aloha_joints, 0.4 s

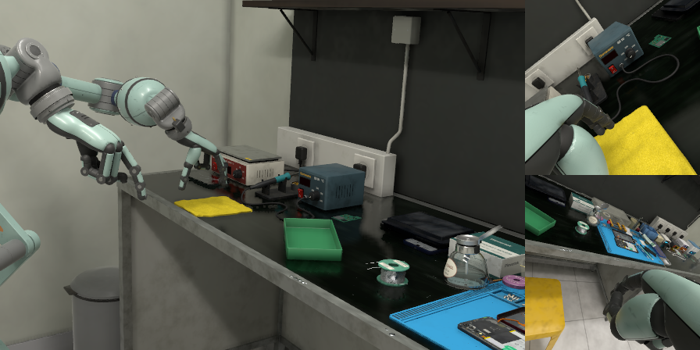R joints 92 57 -80 130 -117 84 -112, 489 -187 192, 1 0 -100, 100 9 1, 0, tips 33 78 94, 29 109 121, 5 40 64, -10 38 59. L joints 47 71 -51 124 40 -96 90, 482 396 69, -1 0 -100, -70 -71 1, 96, tips 15 10 124, 24 -103 125, 6 -104 125, -10 -40 66. Torso joints 318. Camera 911 -1066 460, -18 95 -23, 98 20 4
[0.822, 1.233, -0.896, 2.164, 0.705, -1.677, 1.568, 1.00, 0.015, 0.010, 0.124, 0.024, -0.103, 0.125, 0.006, -0.104, 0.125, -0.010, -0.040, 0.066, 1.610, 0.997, -1.395, 2.270, -2.039, 1.459, -1.962, 0.00, 0.033, 0.078, 0.094, 0.029, 0.109, 0.121, 0.005, 0.040, 0.064, -0.010, 0.038, 0.059, 0.318]

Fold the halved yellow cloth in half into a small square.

[0.809, 1.242, -0.898, 2.155, 0.695, -1.641, 1.556, 0.78, 0.015, -0.004, 0.124, 0.024, -0.091, 0.125, 0.006, -0.092, 0.125, -0.010, -0.040, 0.066, 1.610, 0.997, -1.395, 2.270, -2.039, 1.459, -1.962, 0.00, 0.033, 0.078, 0.094, 0.029, 0.109, 0.122, 0.005, 0.040, 0.064, -0.010, 0.038, 0.059, 0.318]
